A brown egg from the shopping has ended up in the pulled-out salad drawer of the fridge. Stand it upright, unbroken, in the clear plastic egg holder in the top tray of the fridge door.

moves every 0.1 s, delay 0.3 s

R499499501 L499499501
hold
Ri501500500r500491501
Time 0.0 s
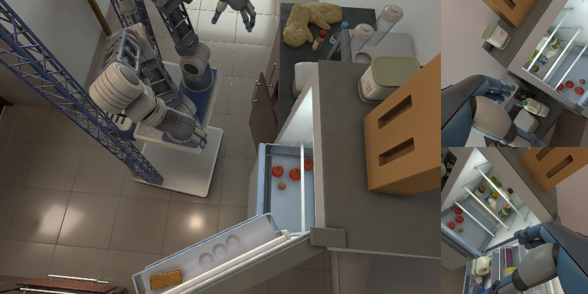C570 R477648315500600500597500478080t513490603i518589604m503590605r489590602e436647383 L506634390500600500403500522081t513510603i518411604m503411605r489410602e450647443

Rm501500500r500464495
Ri502500500m502500500r502446473
Rr502456456
Rr502480460
Rr501497478
hold
R499500500t500501500i500499500m500499500r500500497
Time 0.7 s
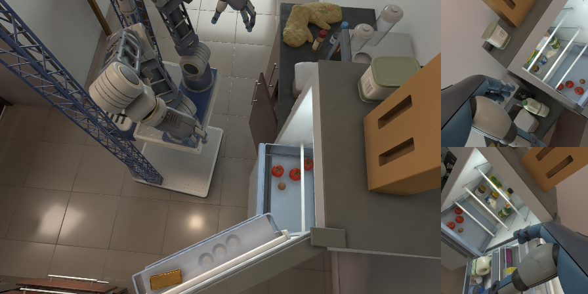C570 R477648315500600500597500478080t513490603i520589604m505590605r491537578e436647383 L506634390500600500403500522081t513510603i518411604m503411605r489410602e450647443

R503504498t500512501i500492501m500488500
R510509494501501502500t500509501
R520518491501502503500t500507501i500493501m500490500
R528528488501502504500t500504500i500495500 L499500500
R532536488501503504500t500506501i500498501
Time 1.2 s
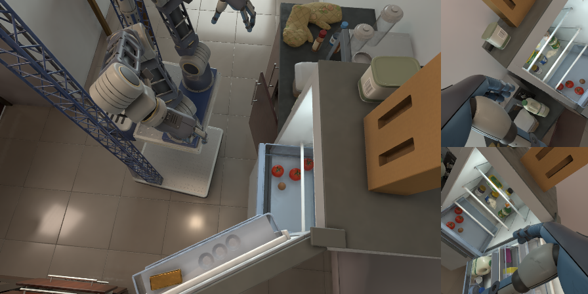C570 R477649315500600500597500478080t513493604i520586605m505587605r492534556e436647383 L506634390500600500403500522081t513510603i518411604m503411605r489410602e450647443

R534540489501504504500t501518500i500493501m500493499r500500498
R533542491501504503500t500507500i500497500m500496499r501500500
R532543493500503503500t501515499i500492500m500492499r500500498
R530544493500503503500t499491500i500502499m500504501r500500501
R529544494500503502500m500505501
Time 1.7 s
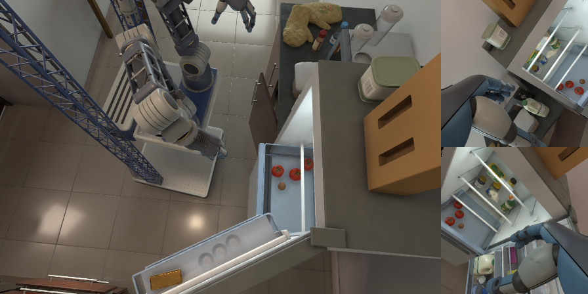C570 R492665309493600503596508473058t513505605i520578606m505576605r491534555e441646381 L506634390500600500403500522081t513510603i518411604m503411605r489410602e450647443

R529545494500503502500
R528545493500502502500t500495499
R527546493500502501500
R525547493500502500500
R524547492
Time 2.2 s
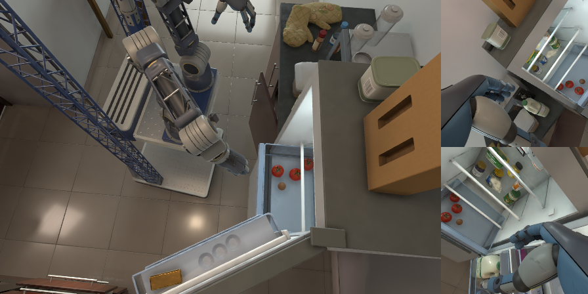C570 R509689305488599504594513467059t512504605i520576605m505576605r492534555e446645377 L506634390500600500403500522081t513510603i518411604m503411605r489410602e450647443

R524547492501501500500
R524547492
R524547493500501499500
R524547494
R524547496499500499500
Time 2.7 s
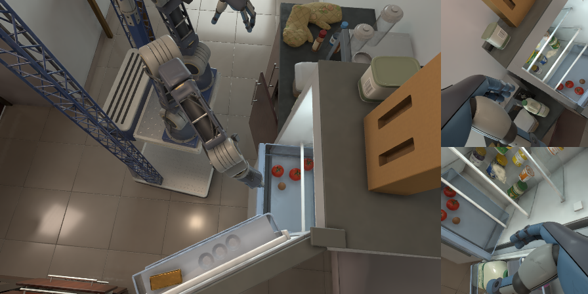C570 R523714301486599505592515465062t512502604i520577605m505577605r492534555e459645369 L506634390500600500403500522081t513510603i518411604m503411605r489410602e450647443

R525547498498500499500
R527546500498501499500
R527546502497501500500
R528545505496501500500
R529544508496501501500
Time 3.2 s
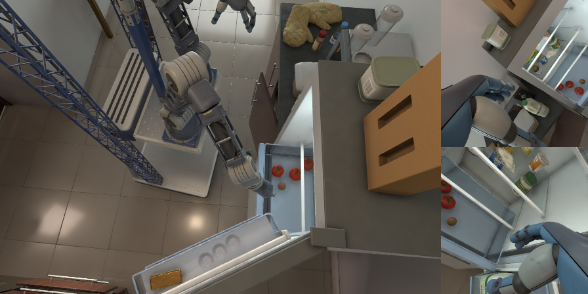C570 R537740298487599505592513464062t512502604i520577605m505577605r492534555e476649359 L506634390500600500403500522081t513510603i518411604m503411605r489410602e450647443

R530543510496502501500
R531543512495502501500
R530543513495501501500
R529543513495501501500
R528543513495501501500
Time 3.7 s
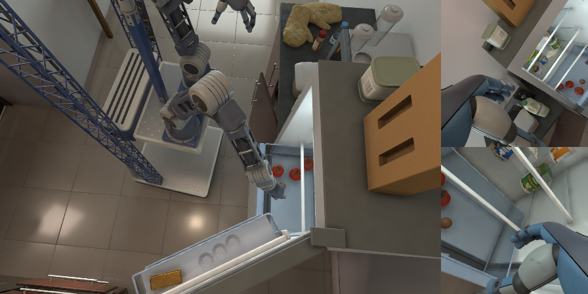C570 R553765300486599499591513461062t512502604i520577605m505577605r492534555e494658350 L506634390500600500403500522081t513510603i518411604m503411605r489410602e450647443

R525545514494501501500
R521547515494501501500
R516548516494500501500
R511549517494500500500e524539485
R507547516494500500500e522539487
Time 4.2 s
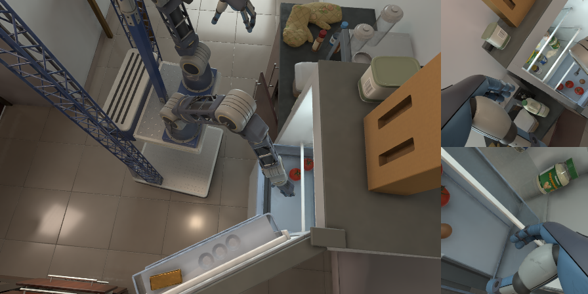C570 R568789307483598490590511458062t512502604i520577605m505577605r492534555e511673343 L506634390500600500403500522081t513510603i518411604m503411605r489410602e450647443

R505543513494500501500e522537495
R505536511495499501500
R506530509496499501500
R506522506496499501500
R506514504497499501500
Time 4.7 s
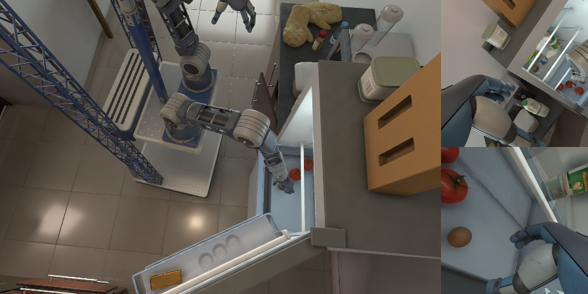C570 R574815315481596479590508456062t512502604i520577605m505577605r492534555e525693339 L506634390500600500403500522081t513510603i518411604m503411605r489410602e450647443

R504507502
R501502501
hold
hold
hold
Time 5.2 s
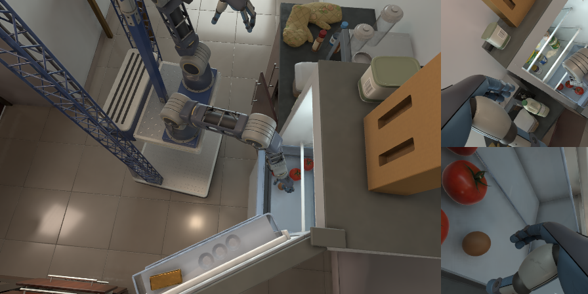C570 R577826317480594474590507457062t512502604i520577605m505577605r492534555e532704341 L506634390500600500403500522081t513510603i518411604m503411605r489410602e450647443

hold
hold
R499498500
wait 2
R499500501
R502506502498500501500
R506513503497500502500
R509519506496499502500
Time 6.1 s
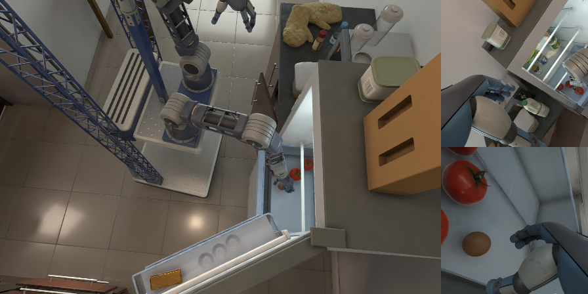C570 R577826317480594474590507457062t512502604i520577605m505577605r492534555e532703341 L506634390500600500403500522081t513510603i518411604m503411605r489410602e450647443

R509522508496499502500
R506521508496499502500
R504518507497499502500t500504500i500496500m500496500
R501513506498500502500t500505500i500498500m500498500
R500508505498500501500t500503500i500497500m500497500
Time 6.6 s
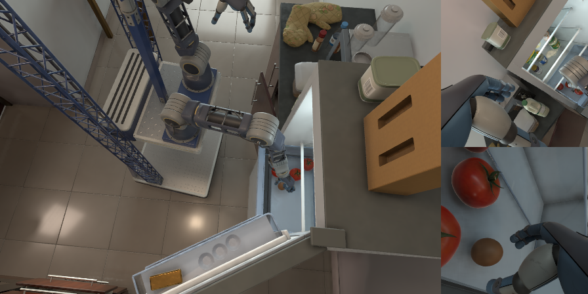C570 R581833319477592469590508458062t512502604i520577605m505577605r492534555e537712347 L506634390500600500403500522081t513510603i518411604m503411605r489410602e450647443

R500503502t500504500i500498500m500498500
R499501501t501500500
Rt500499500e499500497
Rt500505500i500495500m500495500
hold
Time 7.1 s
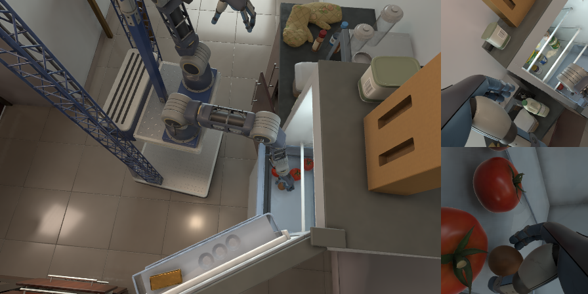C570 R582840322475590465590509458054t512506604i520573605m505573605r492534555e540719351 L506634390500600500403500522081t513510603i518411604m503411605r489410602e450647443

Ri500495500m500495500
Rt500504500i500495500m500495500
Rt500504500i500495500m500495500
Rt500504500i500495500m500495500
Rt500499500i500495500m500497500
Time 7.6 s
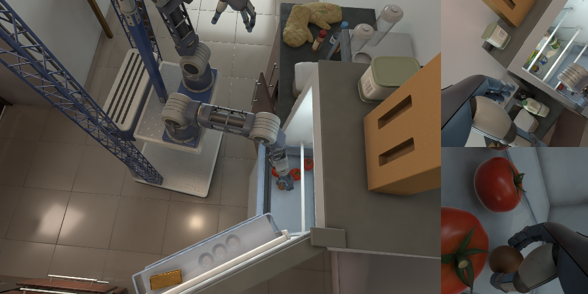C570 R582840322475590465590509458044t513511604i520568605m505568606r492534555e540719351 L506634390500600500403500522081t513510603i518411604m503411605r489410602e450647443

Rt500504500i500499500m500498499
Rt500509499i500498500m500497499r500500498
Rt501514498i500497499m500496498
Rt501512498i500496499r500500497
Rt501512498i499493499m500493499
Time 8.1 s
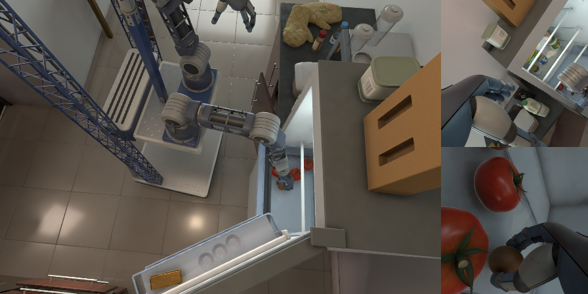C570 R582840322475590465590509458039t513512605i520563606m505563605r492534555e540719351 L506634390500600500403500522081t513510603i518411604m503411605r489410602e450647443

Rm500493499r500500498
Rr500500498
Rr500500498
R499498500
R498494499r500500498
R496489498501499500500
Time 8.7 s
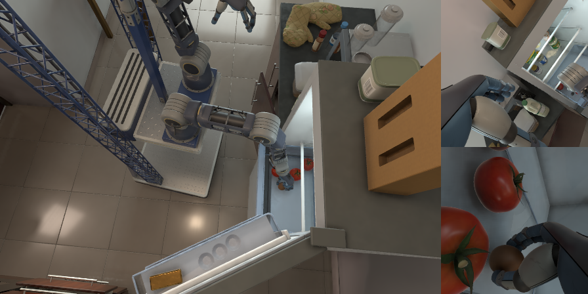C570 R582840322475590465590509458037t513514604i520563606m505564605r492534551e540719351 L506634390500600500403500522081t513510603i518411604m503411605r489410602e450647443

R493484497502499501500
R491480495502499501500r500501498
R491478494502499500500
R491478495502499500500
R493482496
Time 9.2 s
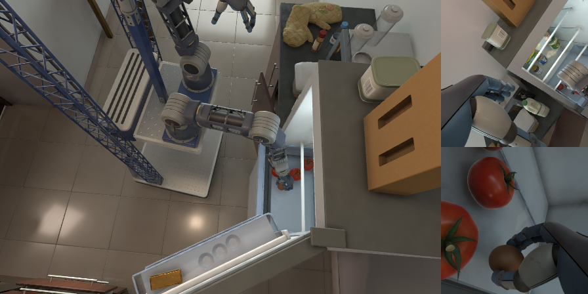C570 R580835321475591466591510459037t513514604i520563606m505564605r492534549e539715350 L506634390500600500403500522081t513510603i518411604m503411605r489410602e450647443

R495487497501499501500r500501500
R497493499
hold
hold
R499499501
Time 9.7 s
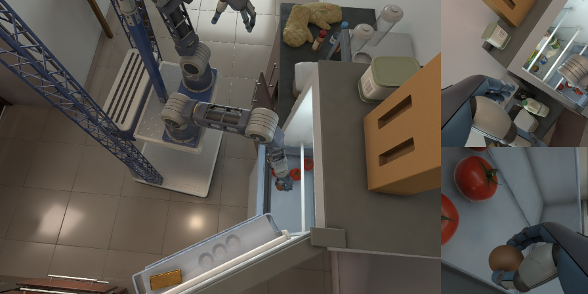C570 R577827318475591468591512461037t513514604i520563606m505564605r492535547e535705347 L506634390500600500403500522081t513510603i518411604m503411605r489410602e450647443

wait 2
R495490498501499499500e493491492
R492478495e487480489
R489464491502497499500e481468491
R487455490503496499500e475459494
R486449487503495499500e470456495
R486446488503495499500e467456498
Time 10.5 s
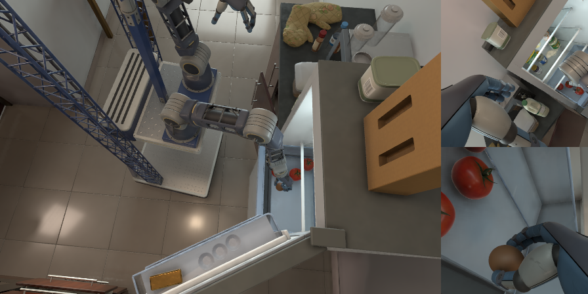C570 R575822317475592469592512462037t513514604i520563606m505564605r492536547e532700345 L506634390500600500403500522081t513510603i518411604m503411605r489410602e450647443

R485446489503495499500
R484446489503494499500
R481447489502494499500
R479447489501494498500
R478448490501494498500
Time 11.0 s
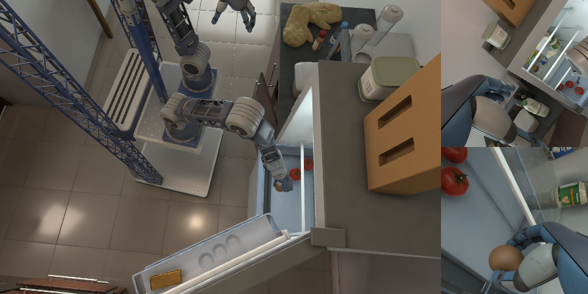C570 R569796311480594472595511471037t513514604i520563606m505564605r492536547e516677343 L506634390500600500403500522081t513510603i518411604m503411605r489410602e450647443

R476449490502494499500
R475450491502495499500
R475450491501495499500
R475449491500494499500
R474449491500494499500
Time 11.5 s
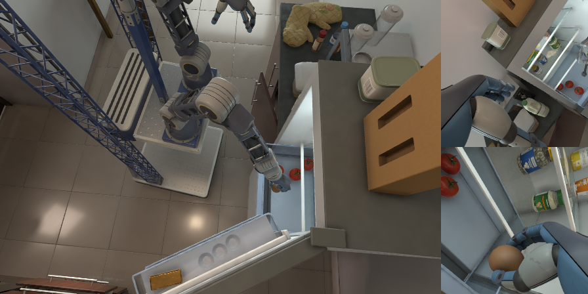C570 R558769305486595473598510483037t513514604i520563606m505564605r492536547e494659348 L506634390500600500403500522081t513510603i518411604m503411605r489410602e450647443

R474449491500494499500
R475450491500494500500
R475450491500495500500
R475450491499495500500
R474450490499495500500
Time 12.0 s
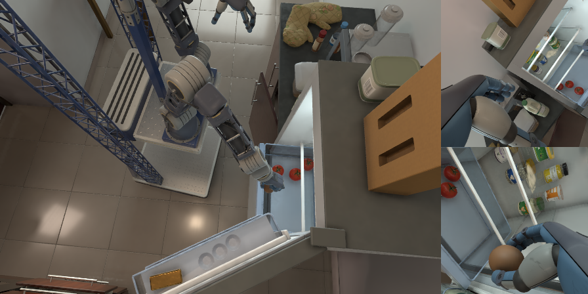C570 R545742300491596472599508493037t513514604i520563606m505564605r492536547e474649358 L506634390500600500403500522081t513510603i518411604m503411605r489410602e450647443

R474450490499494500500
R474451488499494500500
R474451487498495500500
R474452484498495500500
R475453482498494500500
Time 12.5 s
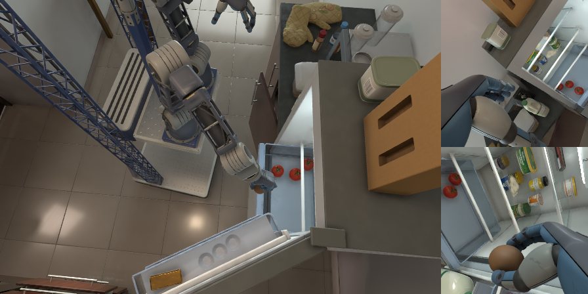C570 R532716295494595470600508503037t513514604i520563606m505564605r492536547e462646367 L506634390500600500403500522081t513510603i518411604m503411605r489410602e450647443

R475455478498494500500
R475457474497494499500
R476461468497494499500
R477465464497494500500
R477472459497494500500
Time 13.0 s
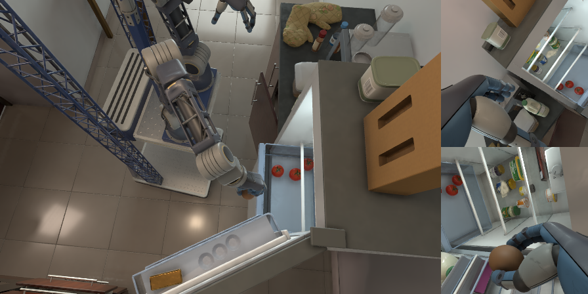C570 R519690285497594466599508514037t513514604i520563606m505564605r492536547e459645367 L506634390500600500403500522081t513510603i518411604m503411605r489410602e450647443

R477480457496494500500
R478490458496494499500
R480497461497494499500
R484503467498495500500
R487506474498496500500
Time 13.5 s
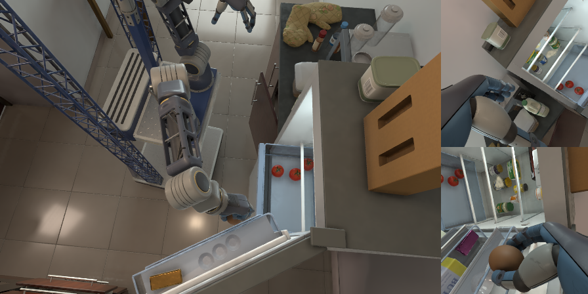C570 R508674265502592461597508524037t513514604i520563606m505564605r492536547e465649350 L506634390500600500403500522081t513510603i518411604m503411605r489410602e450647443

R490507483
R493506490499499500500
R496502496
hold
Rt499512498
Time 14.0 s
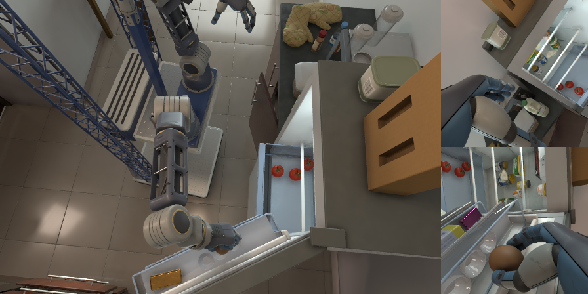C570 R500676248506591458594509532037t513514604i520563606m505563605r492536547e466657333 L506634390500600500403500522081t513510603i518411604m503411605r489410602e450647443

R499499501
hold
hold
hold
R499499502
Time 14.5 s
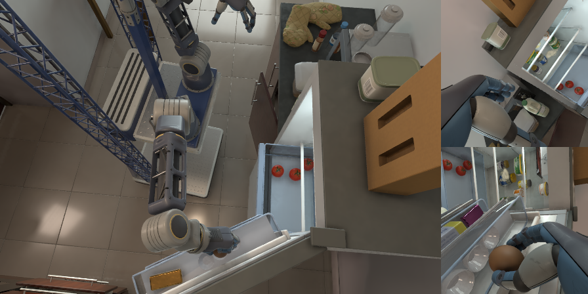C570 R499677247506590458594509532037t512514604i520563606m505564606r492536547e465657331 L506634390500600500403500522081t513510603i518411604m503411605r489410602e450647443

hold
hold
Rt502512498
hold
R499503500
R499510499
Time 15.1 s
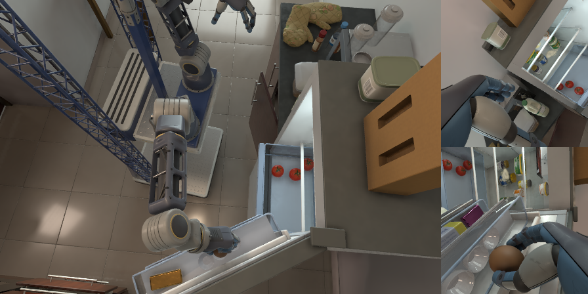C570 R499677247506590458594509532037t512514604i520563606m505564606r492536547e466657332 L506634390500600500403500522081t513510603i518411604m503411605r489410602e450647443

R499515498e504500502
R498516497e504500501
R499515497
R498513499
R499510500
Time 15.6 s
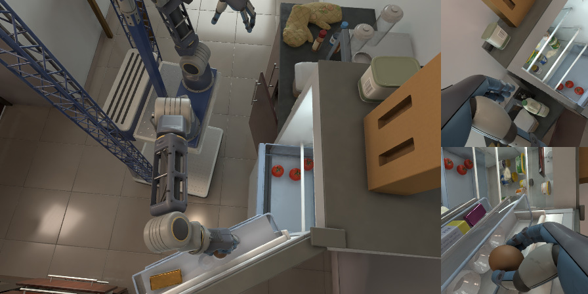C570 R499682246506590458594509532037t513514604i520563606m505563606r492536547e466657332 L506634390500600500403500522081t513510603i518411604m503411605r489410602e450647443

R499507501
R499505501
hold
hold
hold
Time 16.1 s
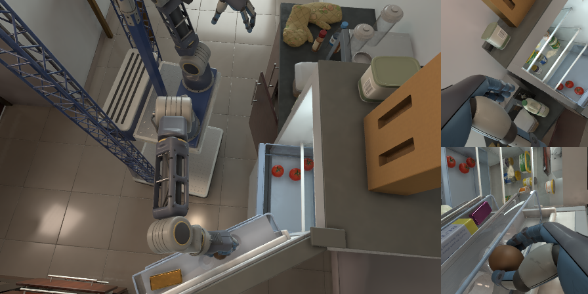C570 R499688245506590458594509532037t513514604i520563606m505563606r492536547e467657333 L506634390500600500403500522081t513510603i518411604m503411605r489410602e450647443

Rt500509499i500495499m500495499
Rt500503500i500498500m500498500
Rt500499500i500501500m500501500
Rt500497500i500504500m500503500
Rt500495500i500506500m500505500
Rt500492500i500509500m500509500r500499504
Rt500495500i500506500m500507500
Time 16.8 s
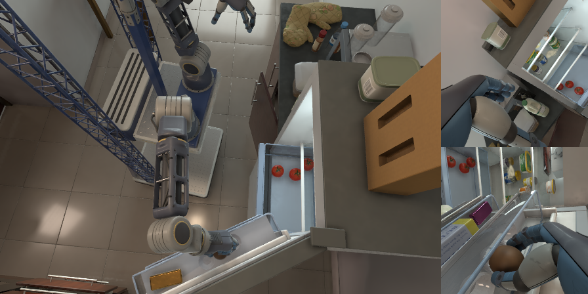C570 R499688245506590457594509532039t513512605i520564606m505564606r492536547e467657333 L506634390500600500403500522081t513510603i518411604m503411605r489410602e450647443

Rr500499505
R499498501t500496500i500505500m500505500r500499504
R499492501r500499504
R498485502
R497478504
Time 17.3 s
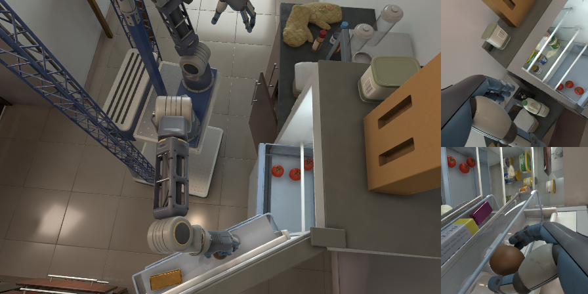C570 R499688245506590458594509532054t513506605i520573606m505573606r492535552e467657333 L506634390500600500403500522081t513510603i518411604m503411605r489410602e450647443

R496474507
R493474511
R488476516
R482478522
R478480528
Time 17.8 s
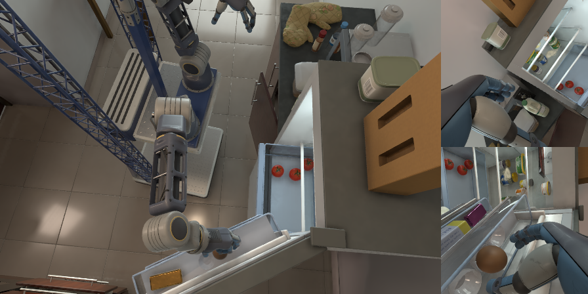C570 R499679247506590457594509532062t512502605i520577606m505577606r492534555e466657332 L506634390500600500403500522081t513510603i518411604m503411605r489410602e450647443

R478482528
R480484525
R484489518
R489492513
R494496507
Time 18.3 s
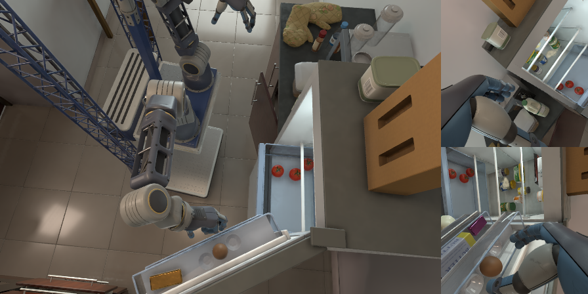C570 R489668259506590457594509532062t512502605i520577606m505577606r492534555e462652342 L506634390500600500403500522081t513510603i518411604m503411605r489410602e450647443

hold
hold
hold
hold
hold
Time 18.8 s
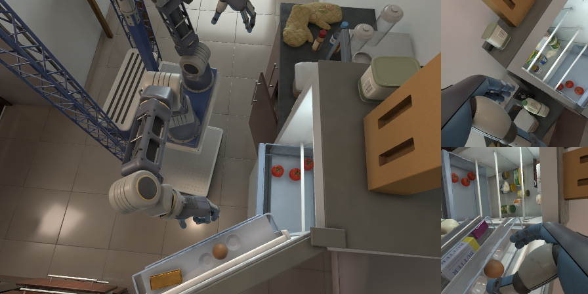C570 R485666264506590457594509532062t512502605i520577606m505577606r492534555e460650347 L506634390500600500403500522081t513510603i518411604m503411605r489410602e450647443

hold
hold
hold
hold
hold
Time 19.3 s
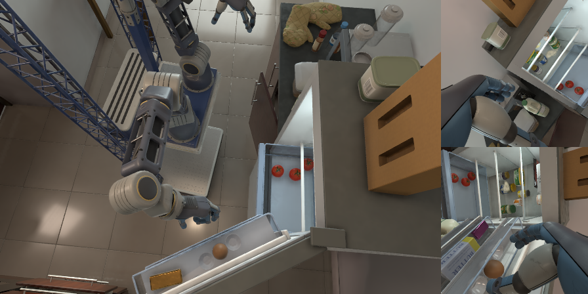C570 R485666264506590457594509532062t512502605i520577606m505577606r492534555e460650347 L506634390500600500403500522081t513510603i518411604m503411605r489410602e450647443

done
